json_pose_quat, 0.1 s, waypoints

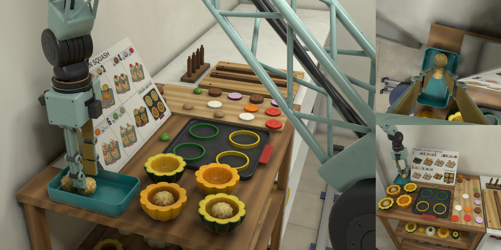R 494 -614 64, 0 0 -100, -35 -94 0, 49. Base. Camera 299 347 713, -6 -88 -48, -100 7 0
{"arm": {"position": [0.494, -0.614, 0.064], "rotation": [0.001, 0.984, -0.180, 0.000], "gripper": 0.049}, "base": [0.000, 0.000, 0.000]}

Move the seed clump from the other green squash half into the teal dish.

{"arm": {"position": [0.475, -0.602, 0.084], "rotation": [0.001, 0.984, -0.179, 0.000], "gripper": 0.044}, "base": [0.000, 0.000, 0.001]}
